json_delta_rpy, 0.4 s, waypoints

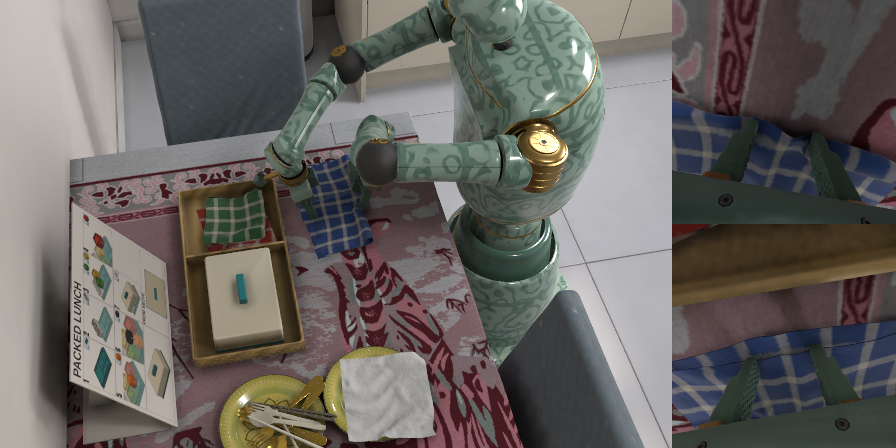R 517 -26 18, -24 0 -97, 7 -100 -1, 50. L 390 -35 18, 17 2 -98, -7 100 0, 50. Base. Camera 675 1277 1629, -10 -61 -79, -98 19 -1

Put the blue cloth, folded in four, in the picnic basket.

{"right": {"position": {"x": -0.3, "y": -0.1, "z": -3.1}}, "left": {"position": {"x": 0.4, "y": 0.2, "z": -2.4}}, "base": {"forward": 0.0, "left": -0.2, "turn_left": 0.0}}
